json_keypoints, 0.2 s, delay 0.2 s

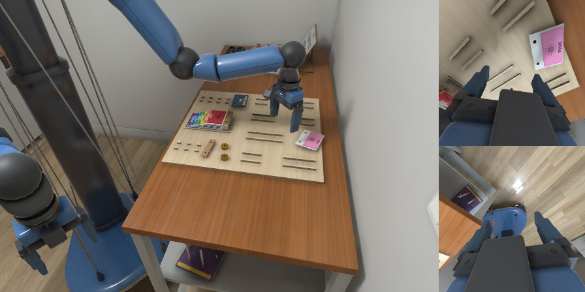R 474 -166 90, 0 0 -100, 0 -100 0, 94. L 473 538 75, -1 0 -100, 98 -21 -1, 94. Base. Camera 940 -117 626, -60 48 -64, 66 75 -5
{"right": {"points": [474.2, -165.8, 210.2, 474.2, -108.8, 90.2, 474.2, -222.8, 90.2]}, "left": {"points": [474.3, 538.6, 195.1, 529.1, 526.4, 74.7, 417.7, 550.4, 75.5]}, "base": [0.0, 0.0, 0.000]}

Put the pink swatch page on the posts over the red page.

{"right": {"points": [474.3, -165.8, 210.1, 474.3, -108.8, 90.1, 474.3, -222.8, 90.1]}, "left": {"points": [531.4, 565.0, 181.6, 563.1, 518.3, 61.3, 498.8, 612.5, 61.9]}, "base": [-0.1, 0.0, 0.000]}
